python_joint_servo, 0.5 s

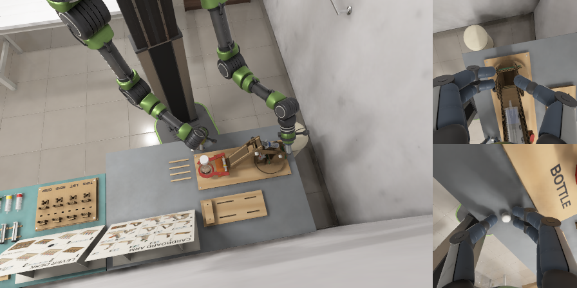R joints -27 5 73 38 -91 69, 382 11 817, 0 0 -100, 70 -71 0, 25, tips 0 -22 146, 12 21 147, -12 21 146. L joints 13 16 91 15 -70 130, 633 357 1017, 9 29 -95, 86 -50 -7, 28, tips 0 23 130, 12 -22 131, -12 -22 131. Torso joints 780. Base. Camera 879 -124 2096, -34 15 -93, 43 90 -1
right.servo_j([-0.480, 0.080, 1.276, 0.659, -1.590, 1.205])
right.gripper.move(0.025)
right.move_thumb(0.000, -0.022, 0.146)
right.move_index(0.012, 0.021, 0.147)
right.move_middle(-0.012, 0.021, 0.146)
left.servo_j([0.225, 0.285, 1.580, 0.258, -1.224, 2.261])
left.gripper.move(0.028)
left.move_thumb(0.000, 0.023, 0.130)
left.move_index(0.012, -0.022, 0.131)
left.move_middle(-0.012, -0.022, 0.131)
torso.move(0.780)
base.move(0.000, 0.000, 0.000)

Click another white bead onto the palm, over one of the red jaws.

right.servo_j([-0.481, 0.080, 1.274, 0.659, -1.588, 1.204])
right.gripper.move(0.015)
right.move_thumb(0.000, -0.015, 0.145)
right.move_index(0.012, 0.014, 0.147)
right.move_middle(-0.012, 0.016, 0.146)
left.servo_j([0.225, 0.286, 1.578, 0.258, -1.225, 2.261])
